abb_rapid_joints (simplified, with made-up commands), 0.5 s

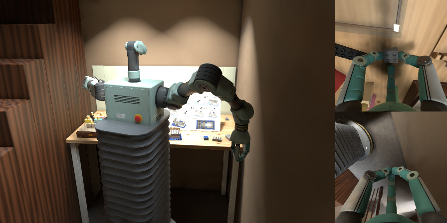R joints 52 147 -100 125 -92 55 -98, -21 -571 169, 0 0 -100, -60 -80 0, 0, tips 0 -5 146, 5 7 147, -8 6 147. L joints 85 54 -112 94 -117 76 -108, 482 351 21, 0 0 -100, -63 -78 0, 33, tips 0 25 147, 21 -14 147, -20 -12 146. Torso joints 409. Base. Camera -1164 -656 810, 87 34 -34, 36 -93 -1
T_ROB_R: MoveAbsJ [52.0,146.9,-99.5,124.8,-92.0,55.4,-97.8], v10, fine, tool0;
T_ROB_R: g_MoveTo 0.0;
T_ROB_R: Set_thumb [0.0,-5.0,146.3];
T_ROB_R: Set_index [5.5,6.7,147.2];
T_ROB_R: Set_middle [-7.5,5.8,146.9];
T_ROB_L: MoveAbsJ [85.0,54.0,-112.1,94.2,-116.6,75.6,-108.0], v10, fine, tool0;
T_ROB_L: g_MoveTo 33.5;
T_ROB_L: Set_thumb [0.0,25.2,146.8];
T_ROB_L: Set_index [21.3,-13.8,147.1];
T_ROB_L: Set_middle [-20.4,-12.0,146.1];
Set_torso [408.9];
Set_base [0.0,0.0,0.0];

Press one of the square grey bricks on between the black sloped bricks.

T_ROB_R: Set_thumb [0.0,-2.0,145.0];
T_ROB_R: Set_index [1.4,3.5,144.2];
T_ROB_R: Set_middle [-3.2,3.6,144.7];
T_ROB_L: MoveAbsJ [86.0,54.4,-112.1,94.9,-116.5,76.6,-108.2], v10, fine, tool0;
T_ROB_L: g_MoveTo 12.3;
T_ROB_L: Set_thumb [0.0,20.2,144.8];
T_ROB_L: Set_index [15.3,-7.5,144.4];
T_ROB_L: Set_middle [-13.4,-8.0,144.1];
